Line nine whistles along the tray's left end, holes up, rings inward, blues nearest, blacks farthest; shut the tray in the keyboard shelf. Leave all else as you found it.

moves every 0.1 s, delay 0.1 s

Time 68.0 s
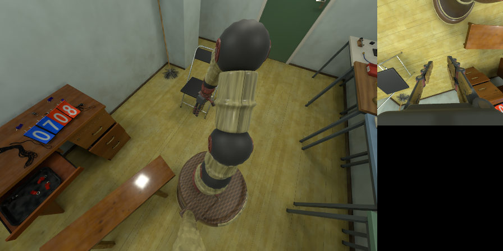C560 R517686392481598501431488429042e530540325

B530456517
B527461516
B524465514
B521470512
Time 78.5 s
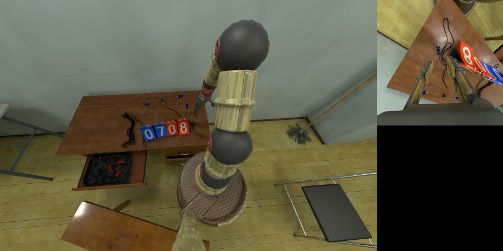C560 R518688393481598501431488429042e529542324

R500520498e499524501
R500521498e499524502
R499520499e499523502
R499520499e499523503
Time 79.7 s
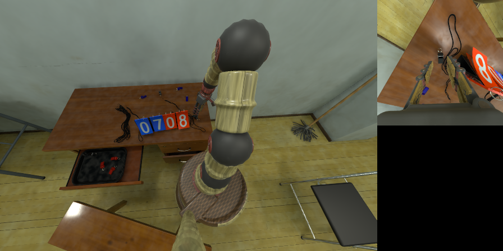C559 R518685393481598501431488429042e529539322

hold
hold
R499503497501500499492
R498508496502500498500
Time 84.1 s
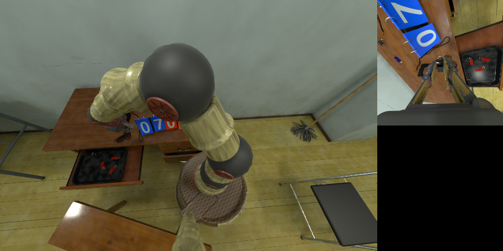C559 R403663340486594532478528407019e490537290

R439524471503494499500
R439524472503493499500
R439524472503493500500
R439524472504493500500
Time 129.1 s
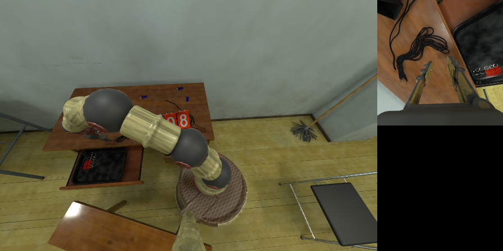C559 R373690350497596527457523413042e457562303

R547495553495512503500
R548495553496513502500
R548495553496513502500
R548495553495513501500
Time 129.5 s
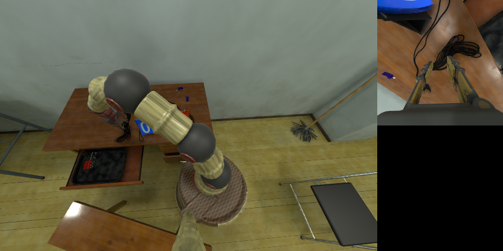C559 R391688372497598521441515420042e467558314

R548495553495513501500
R548496553496513501500
R548495553496513502500
R548495553496512501500
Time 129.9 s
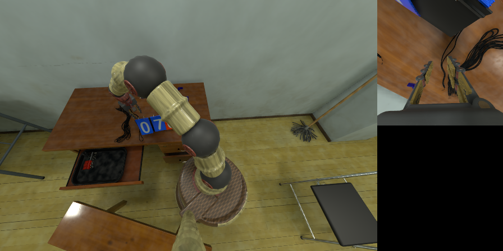C559 R410687393498599514428508431042e475558326

R548495553496512501500
R547496553496513500500
R547495553496513500500
R548496552495513500500
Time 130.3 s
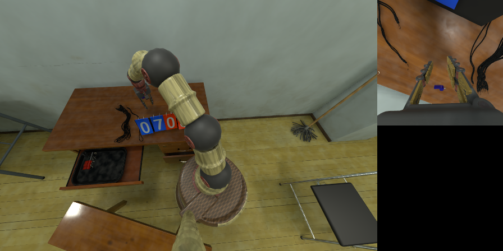C560 R426686412499600508418504443042e481560335

R548495553496513500500
R548495553496513500500
R547496553496513500500
R547496553496513500500
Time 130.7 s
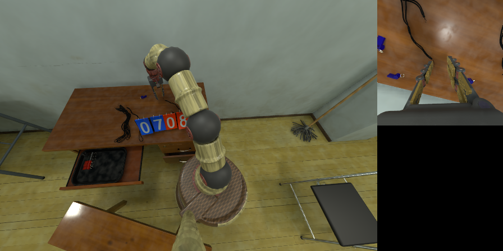C560 R447685436499600500408499461042e491568352

R547496551496513499500
R549497542496513499500
R551500530496513499500
R554502512496513498500
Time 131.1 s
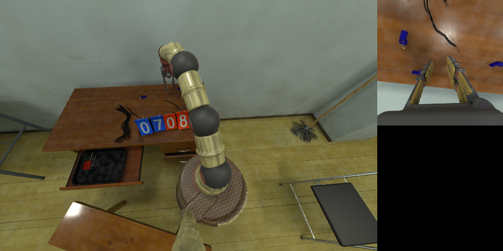C560 R467685453499600493402498478042e499579364

R556504496496513498500
R557505481496512498500
R555506474497511498500
R542505476497508498500
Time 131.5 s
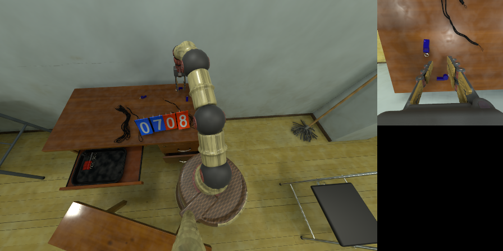C560 R489687449499599488400499495042e510575364

R527503483498506498500
R512501492
hold
hold
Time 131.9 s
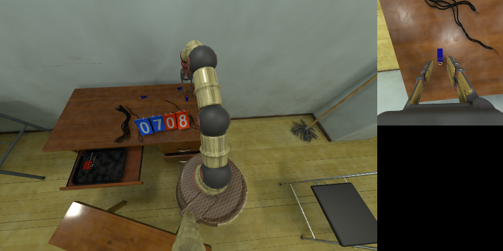C560 R496689445500599486400500501042e513572362

hold
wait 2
R498498498
hold
hold
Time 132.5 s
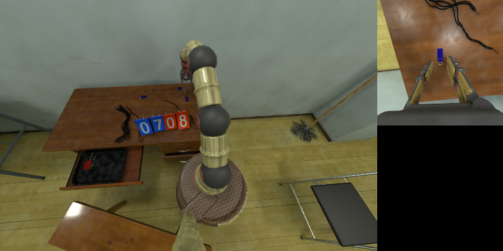C560 R496689445500599486400500500042e513572362

R500498498
Re498501507
hold
R500501498500500500492
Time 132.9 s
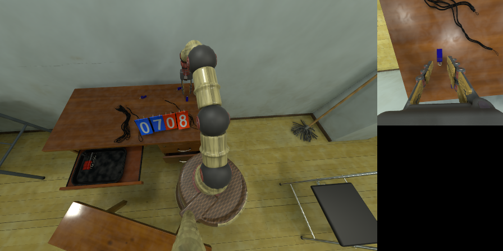C560 R496689445500599486400500500042e513572363

R500508497500501500500
R501515495
R501521494500501501500
R501522494
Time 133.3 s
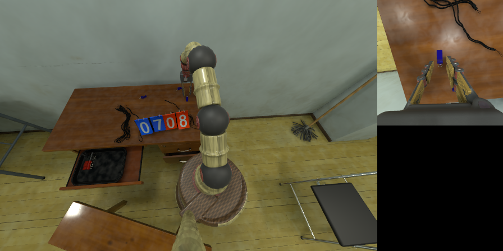C560 R496695444500599486400500501033e513574364

R500517495500501500500
R500510497501501500482
R499503498
R500500498
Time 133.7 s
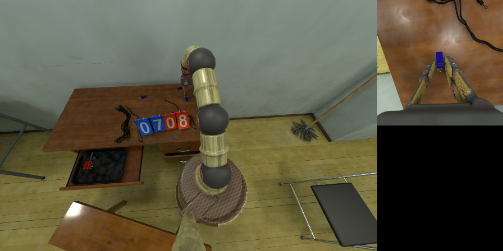C560 R496700443499599486400500502027e513576365

hold
hold
R500493499
R499487500500499500495
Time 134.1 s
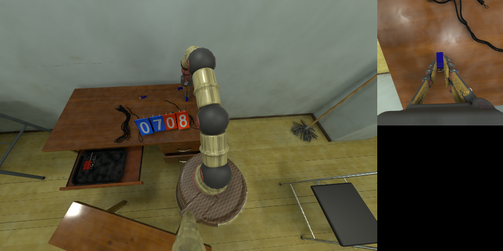C560 R496700443499599486400500502019e513575364

R491480501500495501500
R480478501500489501500
R460481500500479503500
R443488498500470504500
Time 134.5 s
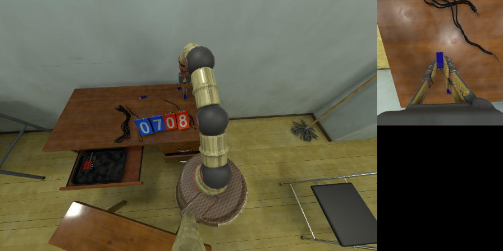C560 R488693444499599486401498487019e509574363

R433492497500464505500
R431493496500463505500
R433491493501463506500
R436493487501463506500
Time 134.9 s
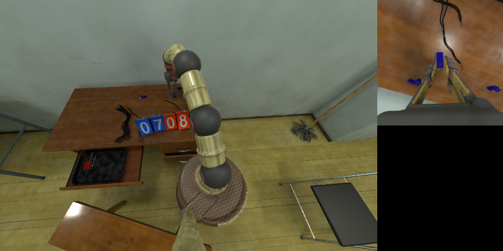C560 R462690442501599486420492441019e496578362

R440493481501462507500
R443494474501463506500
R447495467502463506500
R450495460502463506500
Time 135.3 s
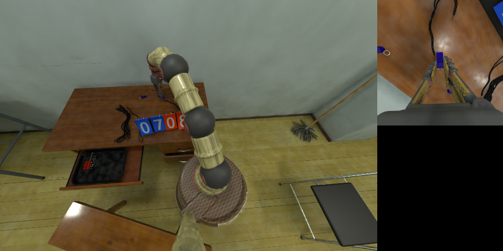C560 R438689433500599488461489408019e485577356

R454497451502463506500
R457497447502463505500
R459497444503463505500
R460497444502462505500
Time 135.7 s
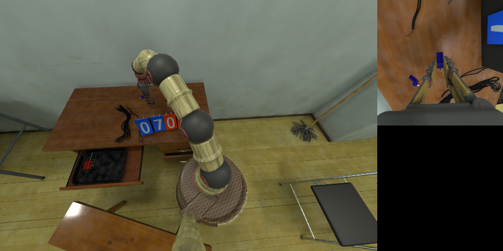C560 R422688415499600491506491401019e479571348

R460497444502462504500
R460499444502463504500
R460498444503463504500
R461498444503463503500
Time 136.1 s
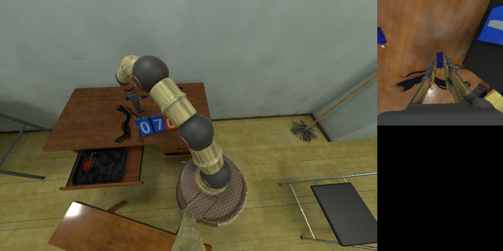C560 R406688393498600494556496417019e473565335

R461497444503463503500
R460497444503463503500
R461498444503463502500
R460498444503462502500
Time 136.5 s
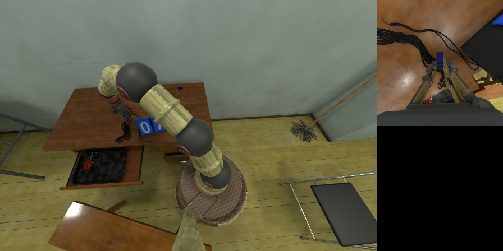C559 R388688368497600499593502462019e464562320

R460498445503462502500
R460497445503463501500
R461497445504463501500
R460498444504463501500
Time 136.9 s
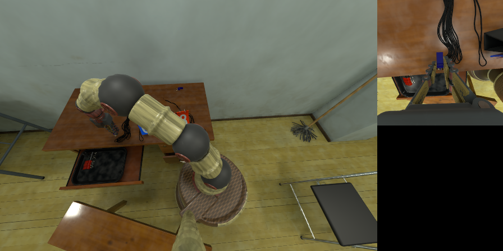C559 R371687345496600502599504514019e457563308

R461499444504463501500
R461501445505463500500
R463506447506463500500
R464512449508463500500
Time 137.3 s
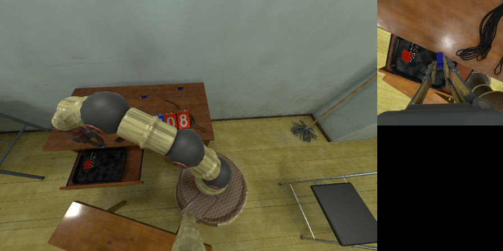C559 R355689323494600507578500562019e449568297

R467520451511464500500
R469526453514464499500
R471535455517465498500
R472539457519465497500
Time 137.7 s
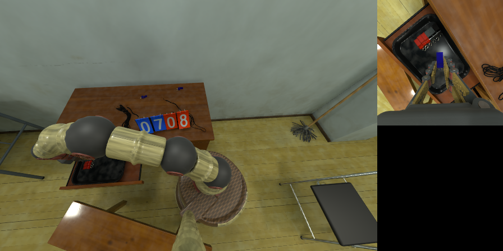C559 R342699304490597522539484591019e439578283

R474543459520467496500
R476540463519470496500
R483531473515477496500
R489519483510485498500
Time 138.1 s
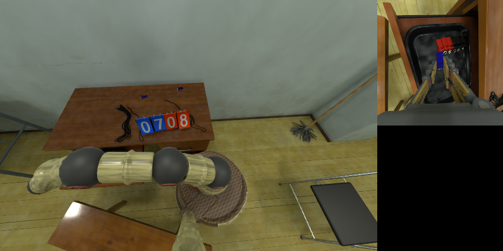C559 R333715291485591539501461592019e433590272

R496507493505493500500
hold
hold
Re492505499
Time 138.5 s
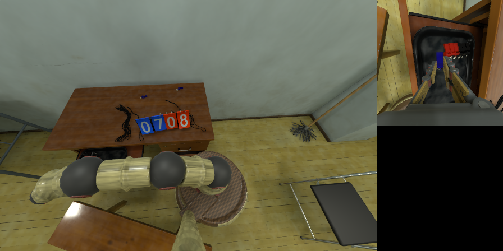C559 R331718288482588544492455589019e430597267

hold
hold
hold
R502497500500500500500
R501498500
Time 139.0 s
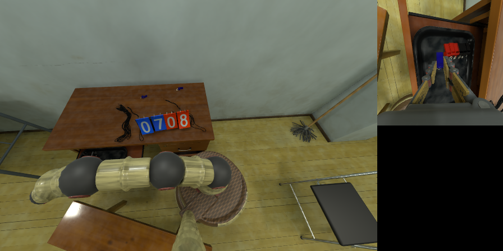C559 R331718288482588544492455589019e430596267

R500500501
R498502502
R495506504
R492509505
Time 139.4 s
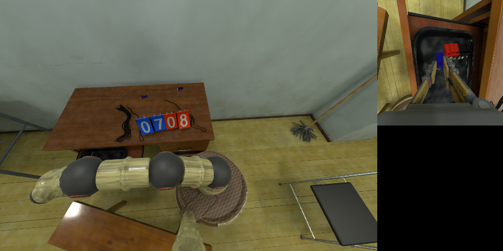C559 R330720289482588544492455589019e429598267

R491511506
R491510506
R491506505
R493502503
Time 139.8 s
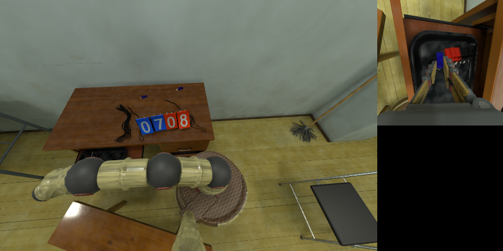C559 R326725291482588544492455589019e426605268

R495499502500500500500
R498499501
R499499501
R501498500500500500512
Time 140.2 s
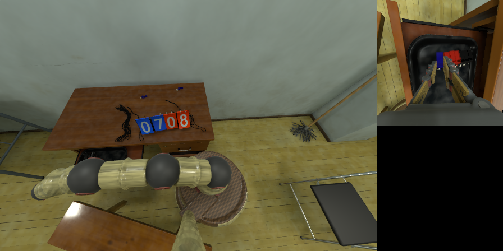C559 R324725292483588544492455589019e425607269

R501497501
hold
hold
hold
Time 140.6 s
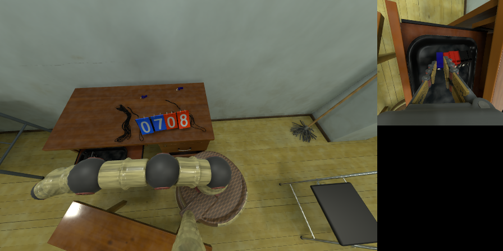C559 R324725292483588544492455589025e425607269

hold
hold
hold
hold
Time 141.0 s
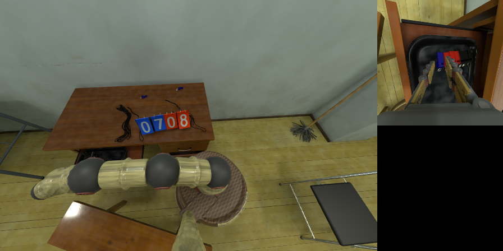C559 R324725292483588544492455589031e425607269

hold
R502497501
R503497501
hold
R503498501
hold
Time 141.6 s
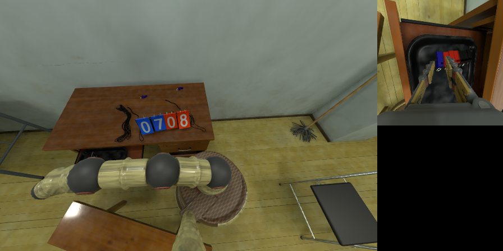C559 R324725292483588543492455589031e425607269

hold
hold
R498497502
R495496505
R496496508
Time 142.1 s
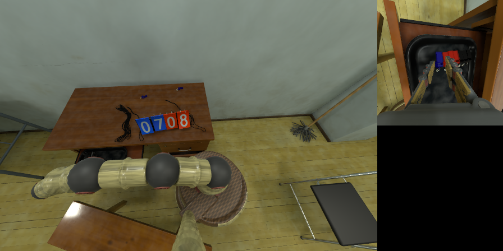C559 R323724293483588544492455589031e425608270

R499496508
R502493504
R504488498
R507478491500502501500
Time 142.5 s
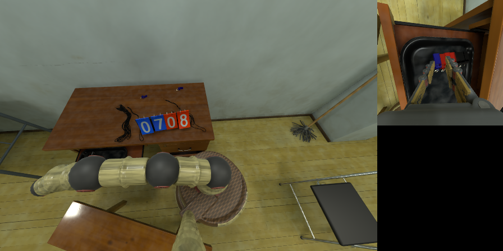C559 R323723295483588543492455589031e425608271

R511469492499504502500
R517462510496512505500
R524460533492519508500
R528461549490524509500
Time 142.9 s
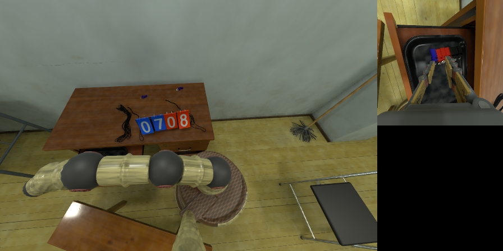C559 R327712296483589542504458590031e429597271

R530463553490525508500
R530469553491526508500
R531475555492526507500
R532481557492526507500
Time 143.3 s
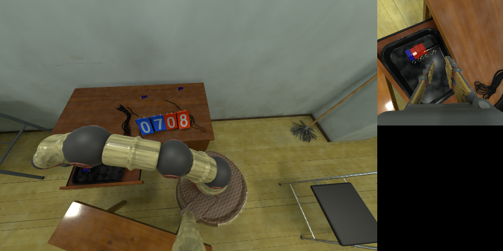C559 R338699317485592535540473588031e437580283

R533486559492527507500
R533492560492527506500
R534494560492527506500
R533494560492526505500
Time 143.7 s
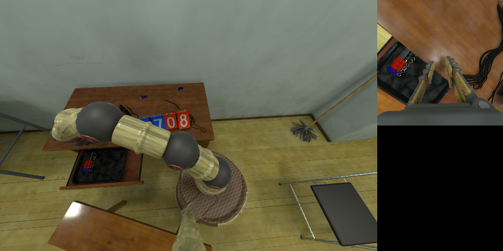C559 R352694343488595528574489566031e447572300

R534494560493527505500
R533494561493527505500
R534495560493527504500
R534495560493527504500
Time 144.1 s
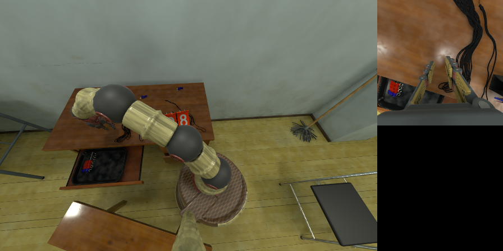C559 R365693368491597521594501535031e453570314

R534495560494527503500
R534495561494527503500
R534495560494527502500
R534496560494527502500
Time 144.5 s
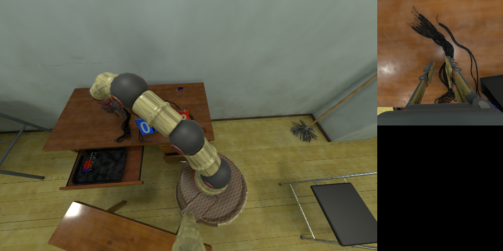C559 R378692392494599514600507497031e458573328

R533495560495527502500
R534495560495528501500
R534495561495528500500
R534495561495528500500
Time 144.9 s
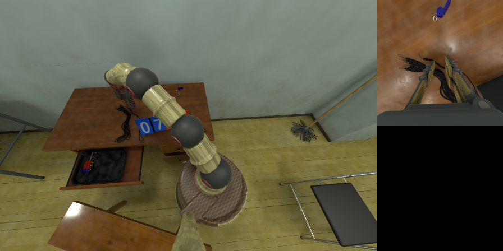C560 R391690416497600508591506459031e463580342

R534496560495527500500
R533495557496527500500
R530496553496525499500
R523497540497519499500
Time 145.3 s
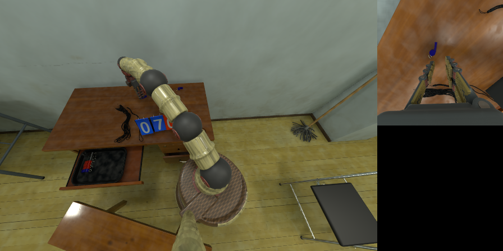C560 R404689439499600501569502428032e467594357

R516498526499512499500
R508497511
hold
R500498498500500500500
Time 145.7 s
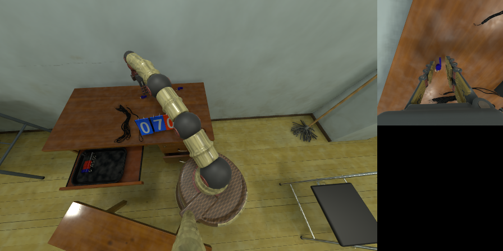C560 R408689446500600500561500421031e468602361

hold
hold
hold
R501505498501500500492
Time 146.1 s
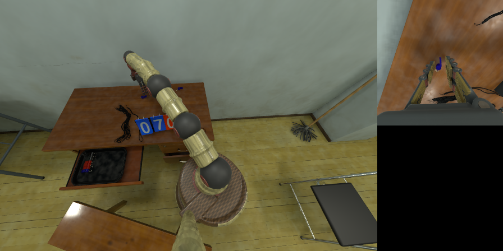C560 R407689447500600499561500421031e468603362

R501513497
R500522497
R500524498
R501520498
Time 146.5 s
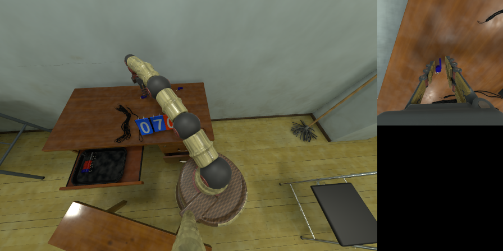C560 R407695446500600500561500421029e468604362

R501512499500500500481
R501503499
R502500499
R502500498
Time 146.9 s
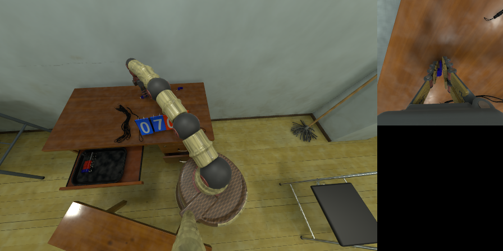C560 R407701446500600500561500421007e467607363

hold
hold
R502494498500500500497
R501488497
R499481490502497500500
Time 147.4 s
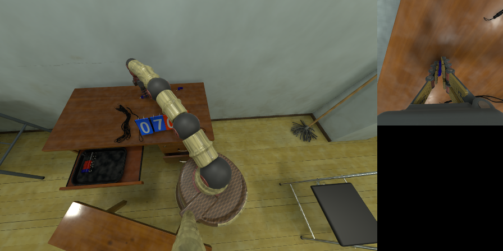C560 R407700446501600500561500421007e467606362

R496478479504493499500
R491482462507486496500
R487490448509481494500
R484497437510478492500
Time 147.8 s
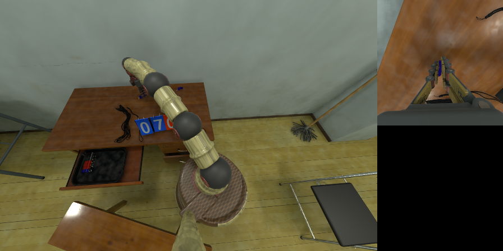C560 R404693436503600507571503429007e465588351

R483497433510477491500
R482497432509476490500
R482497433508476489500
R483498433508476487500
